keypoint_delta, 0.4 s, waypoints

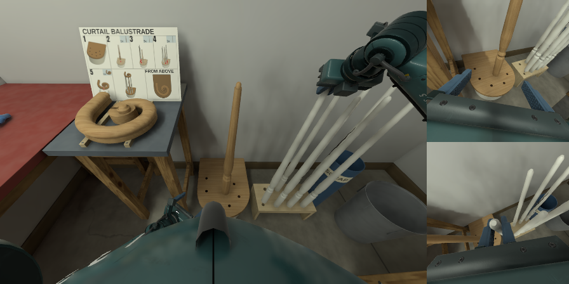R 335 212 424, 17 73 67, 97 -1 -24, 16. L -93 677 276, 50 48 72, 82 1 -57, 110. Base. Head 0 46. Camera 1037, 0 72 70, 100 0 0

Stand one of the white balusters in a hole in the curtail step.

R402492614479499498450500513 L500500500 B500500500
